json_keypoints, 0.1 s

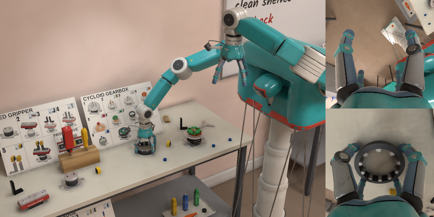R 471 -478 16, 0 1 -100, -99 -15 0, 105, tips 0 -61 123, 59 0 123, 0 58 123, -58 0 123. L 409 92 607, 0 0 -100, 0 -100 0, 126, tips 0 73 123, 73 0 123, 0 -73 123, -73 0 123. Base. Camera 1284 1102 1151, -45 -77 -45, -86 51 -1
{"right": {"points": [470.9, -479.1, 135.7, 532.7, -468.8, 15.8, 409.0, -488.1, 15.7], "thumb": [0.0, -60.6, 123.1], "index": [58.6, 0.0, 123.5], "middle": [0.0, 57.9, 123.0], "ring": [-58.4, 0.0, 123.1]}, "left": {"points": [409.4, 92.4, 727.1, 409.2, 19.4, 607.1, 409.2, 165.5, 607.1], "thumb": [0.0, 72.7, 123.1], "index": [72.8, 0.0, 123.1], "middle": [0.0, -72.8, 123.1], "ring": [-72.8, 0.0, 123.1]}, "base": [0.0, 0.0, 0.000]}

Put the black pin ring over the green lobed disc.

{"right": {"points": [470.9, -479.0, 135.8, 531.3, -469.0, 15.8, 410.5, -487.9, 15.8], "thumb": [0.0, -57.6, 123.1], "index": [59.3, 0.0, 123.4], "middle": [0.0, 57.4, 123.2], "ring": [-59.2, 0.0, 123.0]}, "left": {"points": [409.4, 92.4, 727.1, 409.1, 19.4, 607.1, 409.2, 165.5, 607.1]}, "base": [0.1, 0.0, 0.000]}
